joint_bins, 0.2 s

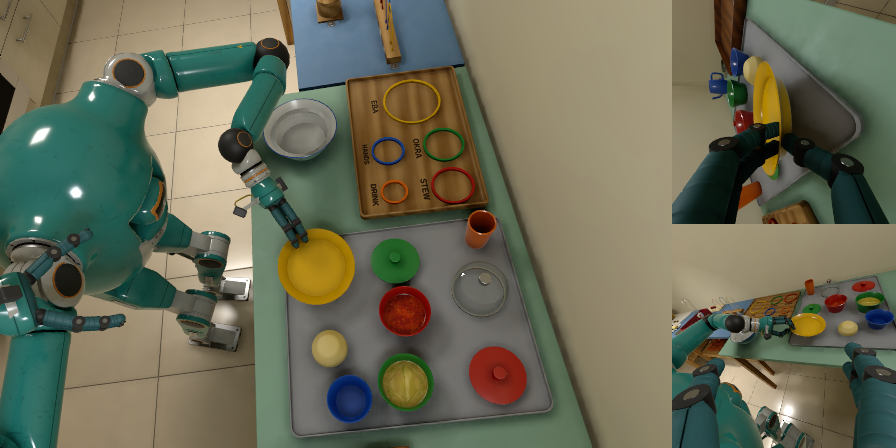R joints 41 81 85 143 -46 97 -31, 244 -250 1125, 65 58 -50, 49 -82 -30, 126, tips 0 -75 146, 12 74 147, -12 74 147. L joints 93 53 -60 132 -141 65 -123, 490 -48 882, 55 -59 -59, -41 42 -81, 0, tips 0 5 141, 12 -9 146, -12 -10 147. Torso joints 352. Base. Camera 710 -449 1761, -14 44 -88, 99 12 -10

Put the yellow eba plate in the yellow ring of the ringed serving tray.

128 128 128 128 128 128 128 255 128 128 128 128 128 128 128 128 128 120 141 136 138 114 140 145 0 128 128 128 128 128 128 128 128 128 128 128 128 128
